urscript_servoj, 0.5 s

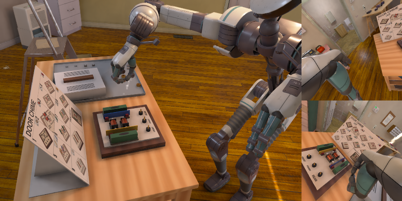R joints 122 80 -80 129 67 -71 50, 639 -348 150, 0 0 -100, 100 3 0, 3, tips 25 41 134, 27 72 136, 9 55 79. L joints 129 70 -66 129 76 -94 61, 617 291 294, 0 0 -100, -100 -9 0, 119, tips 22 14 152, 30 -130 154, 6 -130 154. Torso joints 314. Base. Camera 1180 470 732, -54 -62 -57, -78 63 5
servoj([2.1268, 1.4046, -1.3896, 2.2464, 1.1725, -1.2451, 0.8742]) # right
rq_move(249) # right
set_thumb([0.025, 0.041, 0.134]) # right
set_index([0.027, 0.072, 0.136]) # right
set_middle([0.009, 0.055, 0.079]) # right
servoj([2.2595, 1.2284, -1.1593, 2.2555, 1.3255, -1.6349, 1.0578]) # left
rq_move(0) # left
set_thumb([0.022, 0.014, 0.152]) # left
set_index([0.030, -0.130, 0.154]) # left
set_middle([0.006, -0.130, 0.154]) # left
set_torso([0.314])
set_base([0.000, 0.000, 0.0000])

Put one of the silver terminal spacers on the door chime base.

servoj([2.1350, 1.1737, -1.4166, 2.2615, 1.1148, -1.2723, 0.9675]) # right
rq_move(255) # right
set_thumb([0.026, 0.044, 0.133]) # right
set_index([0.027, 0.069, 0.134]) # right
set_middle([0.009, 0.056, 0.082]) # right
servoj([2.2665, 1.2276, -1.1545, 2.2522, 1.3318, -1.6390, 1.0553]) # left
set_torso([0.310])
set_base([0.000, 0.000, 0.0002])
